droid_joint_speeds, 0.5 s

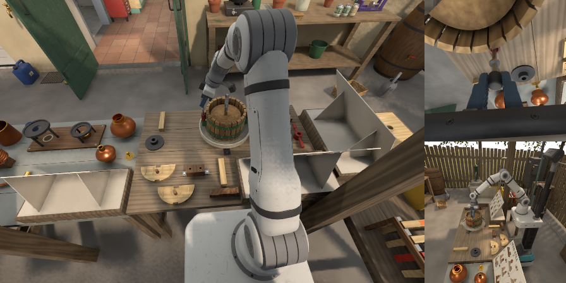R joints -5 37 93 29 45 -90, 659 135 243, 10 36 -93, -97 26 -1, 18. Torso joints 556. Base. Head -5 53. Camera -2 144 819, 60 -5 -80, -8 -100 0

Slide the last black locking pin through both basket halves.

[0.00, 0.09, 0.03, 0.06, -0.10, -0.08, 1.00, 0.000, 0.000, 0.000, 0.000, 0.00, 0.00]
